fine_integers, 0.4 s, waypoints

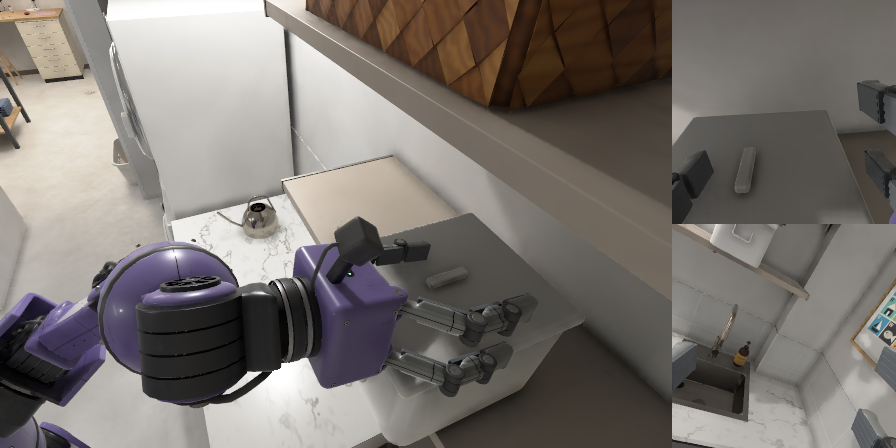R 299 -270 20, 83 55 -8, 55 -78 28, 128. L 770 284 198, 72 67 -21, 70 -70 15, 118. Camera 733 18 476, -26 72 -65, 94 35 1
29884,-26985,1979,-19620,-9194,-19805,12793,77006,28406,19766,-19702,-9540,-16964,11817

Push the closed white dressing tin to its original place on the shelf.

29745,-27039,2000,-19546,-9224,-19854,12796,70342,22982,20856,-19230,-8540,-17011,11822
